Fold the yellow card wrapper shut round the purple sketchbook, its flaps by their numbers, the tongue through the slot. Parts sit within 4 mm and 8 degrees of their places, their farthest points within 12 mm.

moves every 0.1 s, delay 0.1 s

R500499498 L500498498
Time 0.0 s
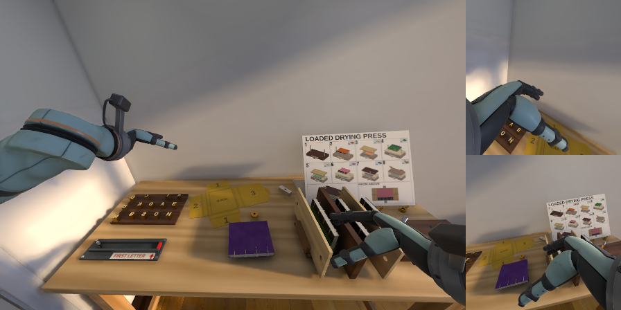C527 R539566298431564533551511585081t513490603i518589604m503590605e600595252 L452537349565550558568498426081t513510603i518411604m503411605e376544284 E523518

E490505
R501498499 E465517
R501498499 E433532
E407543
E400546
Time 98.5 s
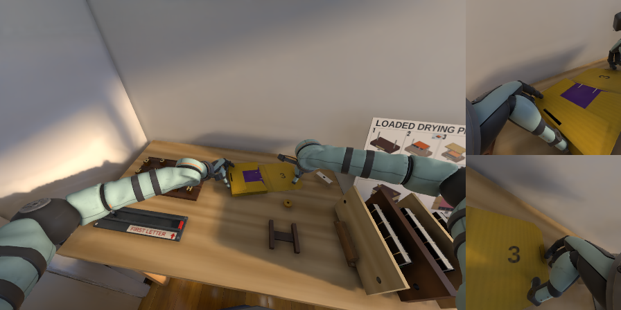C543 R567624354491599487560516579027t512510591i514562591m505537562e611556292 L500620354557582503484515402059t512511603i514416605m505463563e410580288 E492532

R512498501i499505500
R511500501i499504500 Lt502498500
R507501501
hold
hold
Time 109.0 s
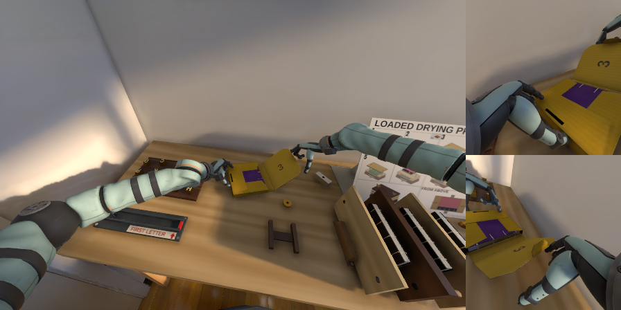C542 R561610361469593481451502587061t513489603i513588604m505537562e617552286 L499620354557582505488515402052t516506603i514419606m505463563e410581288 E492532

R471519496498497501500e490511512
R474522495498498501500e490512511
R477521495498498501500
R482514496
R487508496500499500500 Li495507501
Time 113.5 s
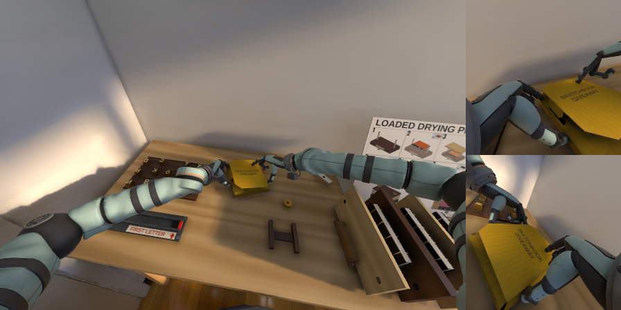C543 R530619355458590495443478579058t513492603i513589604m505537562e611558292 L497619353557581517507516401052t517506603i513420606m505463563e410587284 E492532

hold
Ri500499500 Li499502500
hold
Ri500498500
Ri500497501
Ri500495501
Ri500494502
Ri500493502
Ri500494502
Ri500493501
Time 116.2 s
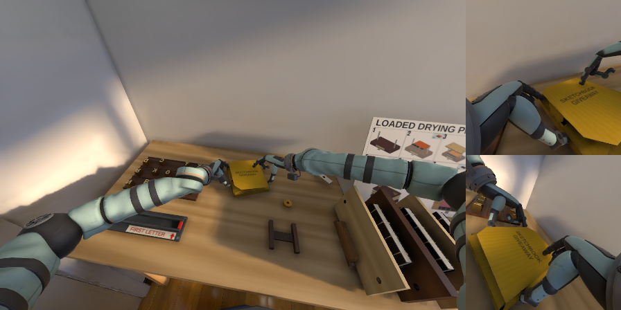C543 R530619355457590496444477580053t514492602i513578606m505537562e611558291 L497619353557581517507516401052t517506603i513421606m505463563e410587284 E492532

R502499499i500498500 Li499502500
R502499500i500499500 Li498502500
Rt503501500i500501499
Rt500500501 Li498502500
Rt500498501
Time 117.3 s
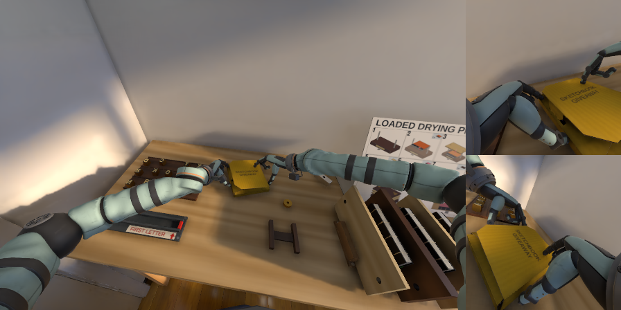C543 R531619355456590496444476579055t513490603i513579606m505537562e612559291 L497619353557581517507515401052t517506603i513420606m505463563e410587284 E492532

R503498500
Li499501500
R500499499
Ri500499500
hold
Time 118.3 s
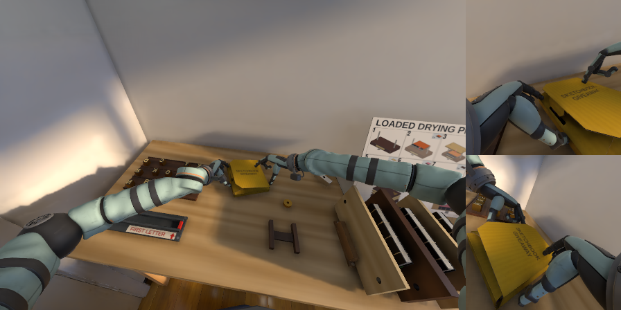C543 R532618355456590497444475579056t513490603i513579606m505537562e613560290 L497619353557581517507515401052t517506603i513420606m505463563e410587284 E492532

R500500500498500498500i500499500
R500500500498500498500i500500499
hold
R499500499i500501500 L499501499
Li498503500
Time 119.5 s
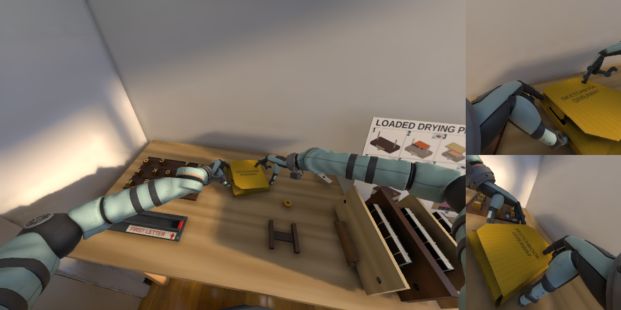C543 R532619355458591494443479580056t513490603i513580606m505537562e612559291 L497619353557581517507515401052t517506603i513420606m505463563e410587284 E492532

R499501499497501498500
R499501499498500498500i499498500
R499501499498500499500i499499500
Li499503500
hold
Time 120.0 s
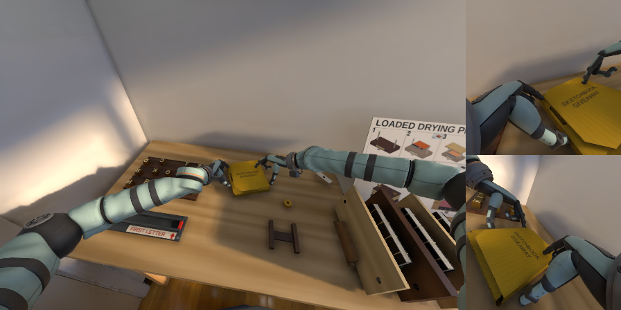C543 R532619355460591492444482581057t513490603i513581606m505537562e611558291 L497619353557581516507515401052t517506603i513420606m505463563e410587284 E492532

hold
Ri499499500
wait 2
R498501499499500498500i498500499
R498501499498500498500
R498502499497500498500i498500500
R498502499497500498500
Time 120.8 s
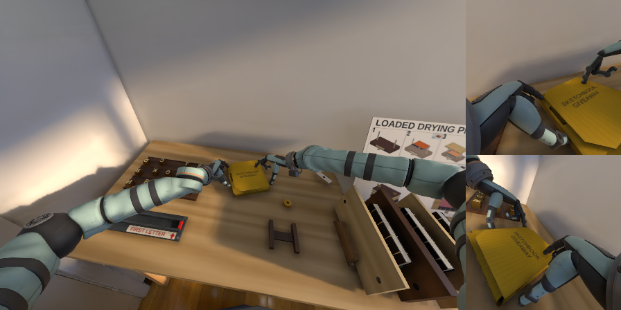C543 R532619355461592491444484581057t513489603i513581605m505537562e611557292 L497619353557581516507515401052t517506603i513420606m505463563e410587284 E492532

R498503500497500498500i499498500 Li499504501
R498504500497500498500i499498500
R499504499497500498500
Ri499498500
Ri499497501 L499497499
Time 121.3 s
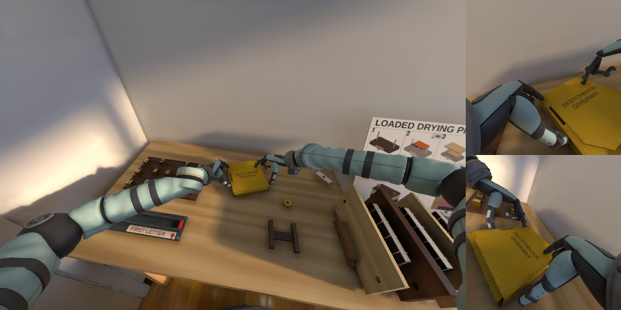C543 R532619356462592489444487582057t513490603i513581605m505537562e610557293 L497619353557581516507515401052t517506603i513420606m505463563e410587284 E492532

Ri499496501 L498494498499501501500i499503500
L501494496498507503500i500498500
Ri498495501 L505496494497513505500t497502501i500490498
L507500495496515506500t496503501i501489498
L506503496496513506500
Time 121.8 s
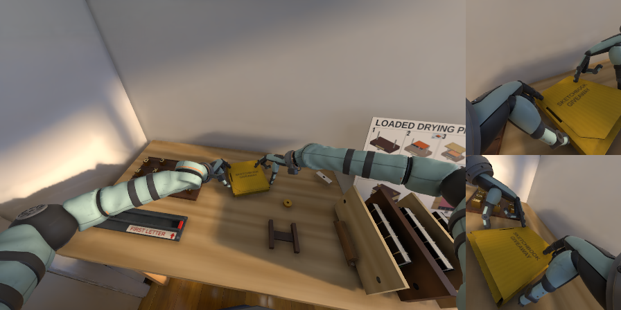C543 R532619356462592489444487582057t513490603i513581606m505537562e610557293 L499618351553585504490511401057t515508603i512415605m505463563e409580287 E492532

L502503498497507505500t498502500i501496499
L500502499497502503500
Ri499497500
Ri499497500 L500502500i499500500
hold
hold
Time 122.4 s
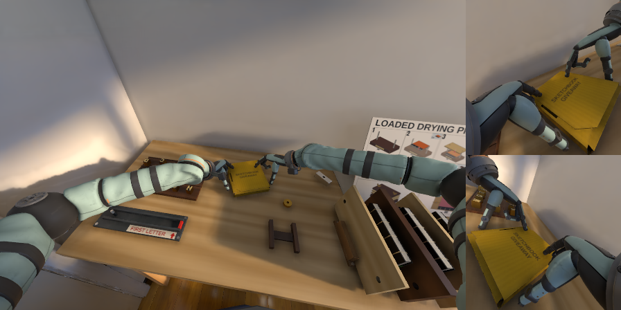C542 R532619356462592489444487582057t513490603i513581605m505537562e610557293 L499619350549587498484507402061t513510603i514410604m505463563e410577290 E492532

hold
R504497499 L495494498
R509488498 L490485496
R512477496i499496501 L488476493e486482499
R513469492i500507499 L489469488e485479498
R511467488i501510498 L491468484e487480497
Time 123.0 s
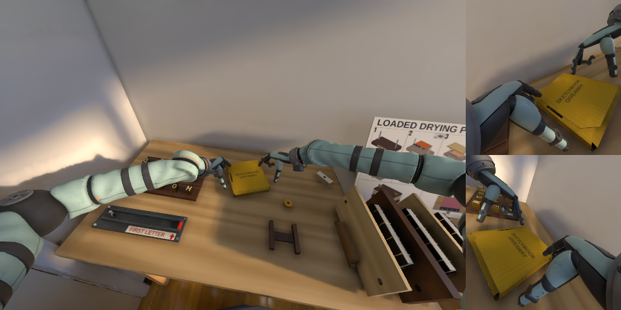C543 R536612354463592487444489582055t513490603i512578606m505537562e614551287 L495612347549587498484506402061t513510603i513411604m505463563e404570287 E492532

R509468485i501510498 L493469483
R507470484 L496470482
R506472483 L498472482
R506476484 L498476483
R504480487 L498480486
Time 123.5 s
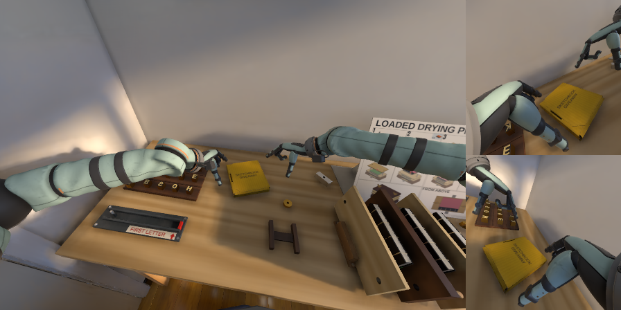C543 R541597346463592487444489582060t513490603i513588604m505537562e620543279 L493596339549587498484507402061t513510603i513411604m505463563e399561286 E492532

R502488493 L498488492
R500495497 L499496497
hold
hold
R499499499
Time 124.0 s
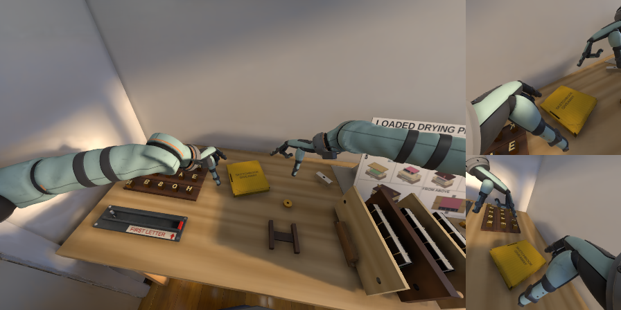C543 R542593344463592487443489582060t513490603i513588604m505537562e621541278 L492593336549587498484506402061t513510603i513411604m505463563e398559286 E492532

hold
hold
hold
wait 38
R492504506498500498500 L508504500502498500500
R485510513495499497500 L517510502504495499500
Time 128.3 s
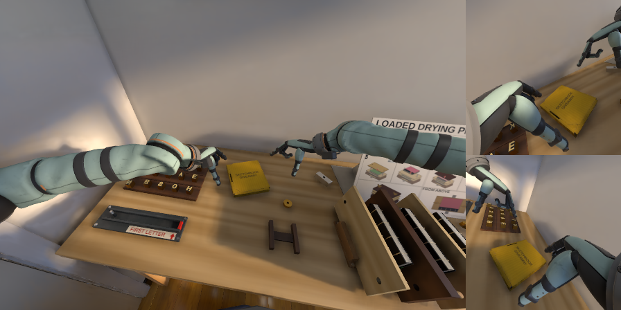C543 R541594345464592486443490582060t513490603i513588604m505537562e620542280 L494594336549587499485507401061t513510603i513411604m505463563e399560287 E492532

R479514519492498496500e476510534 L522515505505493499500
R476516523492498495500 L525517505506493499500
R474517524492499494500 L527517504507493499500
R474517523491499494500 L527517504507492499500
R474517523491499494500 L527518503507492499500
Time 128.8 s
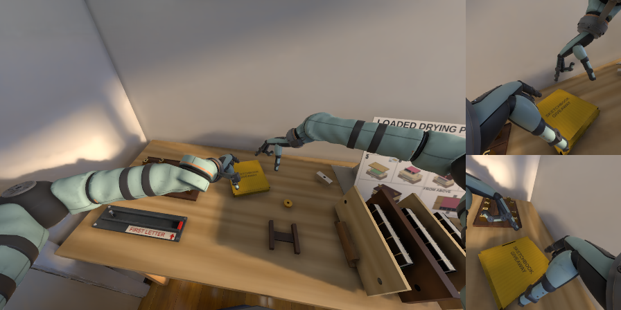C543 R529603357473591469440510580060t513490603i513588604m505537562e603548298 L508603339549586515498518402061t513510603i513411604m505463563e414573291 E492532

R475517523492499494500 L526518503506493499500e531522503
R477515520493499495500 L523515503505494498500e528518501
R482513515495499496500 L519513503505495499500e524516499
R490512506498500498500 L511514500503497500500e515513498
R497511498 L503516498e506511497
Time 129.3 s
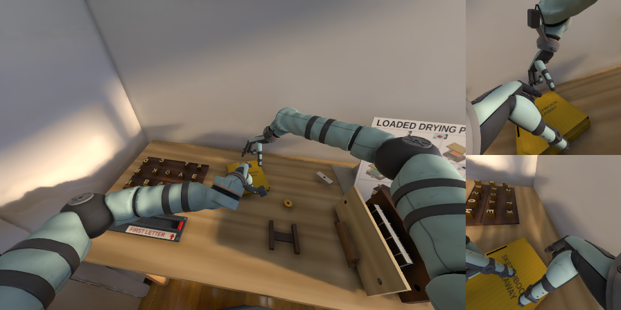C543 R519612366481588457440524576060t513490603i513588604m505537562e585554309 L520612342548583527509526404061t513510603i513411604m505463563e427583291 E492532

R500508494 L500514499e501508497
R501505493 L499509501e500504498
R501503494 L498505503e500501499
R500500494 L497501504e500499500
R500499495 L497499505e500497501
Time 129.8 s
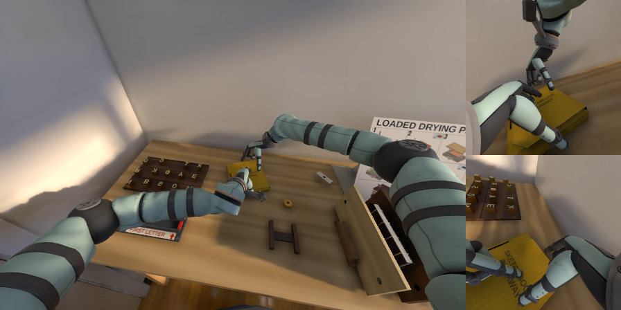C543 R519616364481589458440524577060t513490603i513588604m505537562e587556308 L519618343548583527509526404061t513510603i513411604m505463563e428585290 E492532

R500498496 L498498505e500497502
R500498497 L498498504e500498501
L498498503e500498501
R499498498 L498498502t499499500e500498501
L499499501e501499501
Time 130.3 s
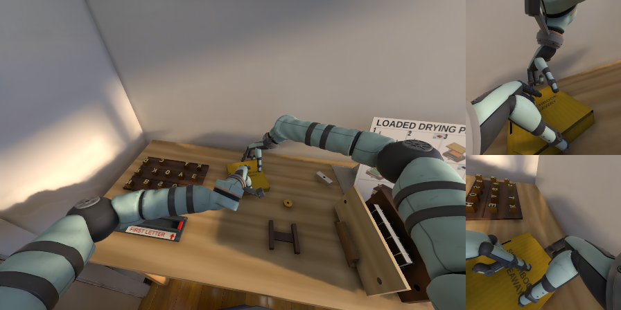C543 R520616363481589458440524577061t513490603i513588604m505537562e588555308 L519618346548583527509526404062t513512603i513411604m505463563e428584291 E492532

R500498498
Ri500501500 L499498500t499497501
hold
hold
Lt499496501
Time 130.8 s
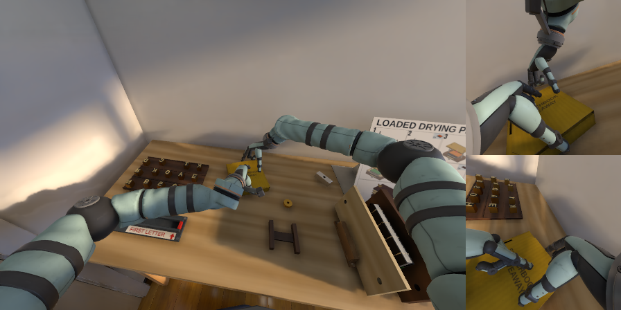C543 R520616363481589458440524577061t513490603i513591603m505537562e588555308 L519618346548583527509526404062t513512603i513411604m505463563e428584291 E492532

hold
R498498498
Ri501498501 Lt498496501
Ri501497501
Lt499496501
hold
Ri501497501
Ri501496502
hold
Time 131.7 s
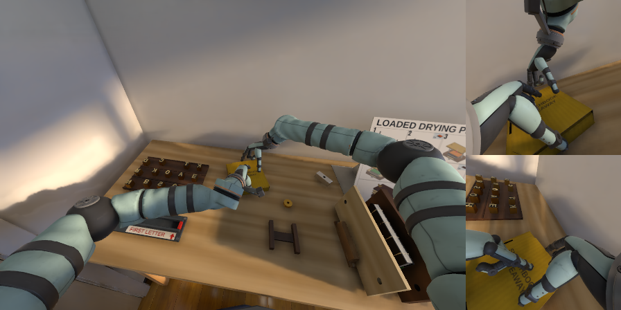C543 R520616363481589458441523577061t513490603i513591603m505537562e588555308 L519618346548583527509526404061t512511603i513411604m505463563e428584291 E492532

hold
R499498497i500495502 L499498500
Lt499496500
R500499497 L499498500t500495500
Ri501495502
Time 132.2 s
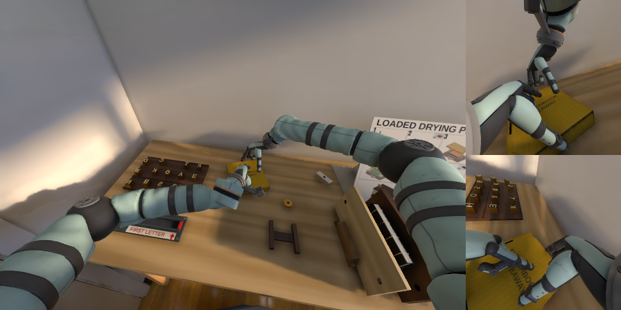C543 R520615363480589458441523577061t513490603i513590603m505537562e588555308 L519618346548583527509526404060t513510603i513411604m505463563e428583291 E492532

R499499497
Ri501494502 Lt499496501
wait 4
Ri500494502
hold
R499500499i500493502 L499498497
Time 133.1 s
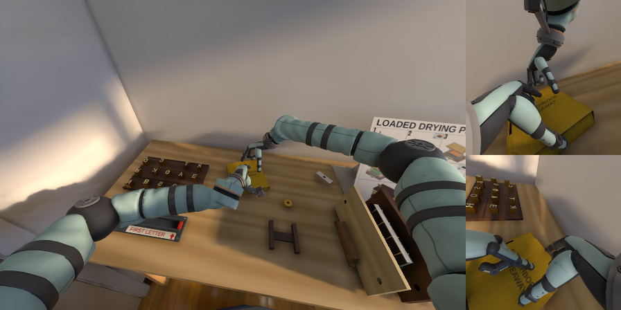C543 R520615362480589458441523577061t513490603i513590603m505537562e588555308 L519618346548583527509526404059t513509603i513411604m505463563e428583291 E492532

R499499501 L500498493
R499497503 L501496491
R498494504 L502494490
R498488503i501499500 L501487492t500503500
R500482500i500504499 L499480496t500504500
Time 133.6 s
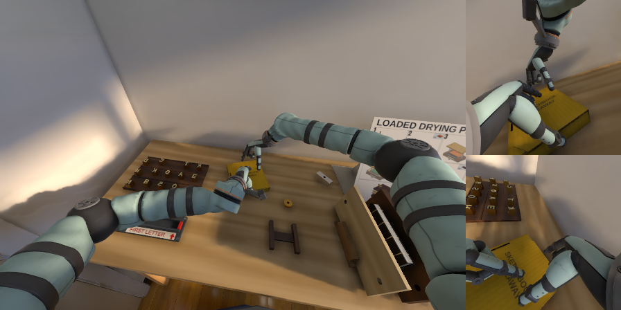C543 R519613364481589458440524577058t513490603i513583605m505537562e586554308 L519615343548583527509526404057t512506604i513411604m505463563e427584291 E492532

R507480493503500502500i500506499 L493479496499501500500t500504500e491487504
R515481484506500504500 L486483493497503500500e483485502
R523481476508500505500 L479484491496504500500e475484499
R528478472510500506500 L473481490495505501500
R530477470511500507500 L471480488494506501500
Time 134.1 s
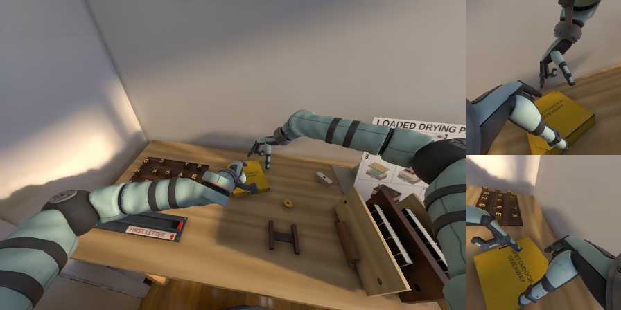C543 R528603356474592469439509579060t513490603i513587605m505537562e603548298 L511606339549585520503521402061t512510603i513411604m505463563e417576291 E492532

R530478470511500507500 L470480488493506501500
R527480474510500507500 L470480489493506501500
R522483478508500506500 L471480489493506501500
R514489486504500503500 L474482490494505501500
R504495494501500501500 L478485492495504501500
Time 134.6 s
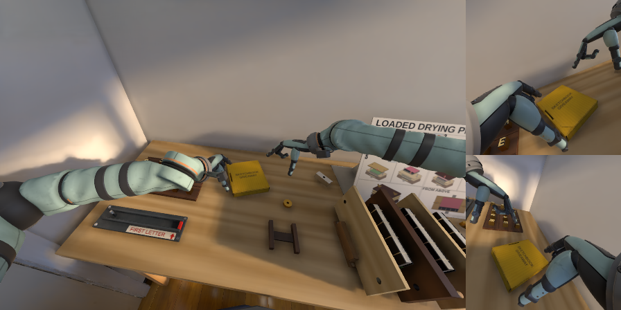C543 R541594345464592485440489579060t513490603i513587605m505537562e620543280 L495596334549587505492509401061t512510603i513411604m505463563e400564287 E492532

L486490496497503500500e488486495
L495496498
hold
hold
hold
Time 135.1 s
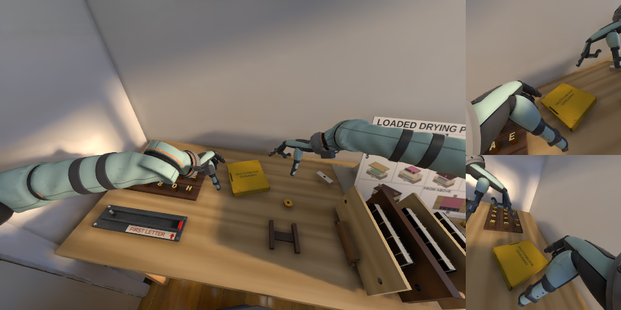C543 R541594344464592485440489579060t513490603i513587605m505537562e620543279 L492593332549587501490507401061t512510603i513411604m505463563e397560285 E492532

hold
hold
L498499499
hold
hold
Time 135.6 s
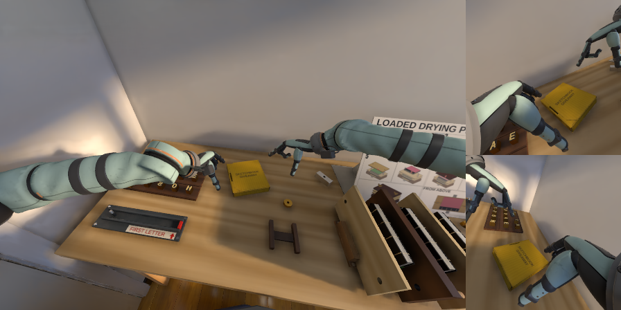C543 R541594344464592485440489579060t513490603i513587605m505537562e620543279 L492593332549587501490507401061t512510603i513411604m505463563e397560285 E492532

hold
hold
hold
hold
hold
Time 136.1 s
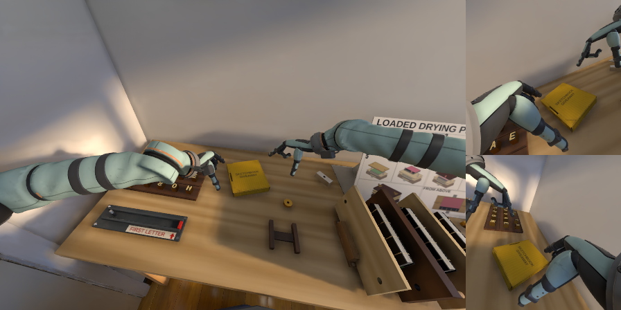C543 R541594344464592485440489579060t513490603i513587605m505537562e620543279 L492593332549587501490507401061t512510603i513411604m505463563e397560285 E492532

hold
hold
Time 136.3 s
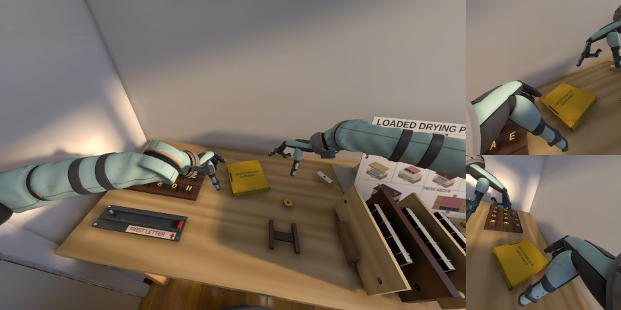C543 R541594344464592485440489579060t513490603i513587605m505537562e620543279 L492593332549587501490507401061t512510603i513411604m505463563e397560285 E492532

hold
hold
hold
hold
hold
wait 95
done
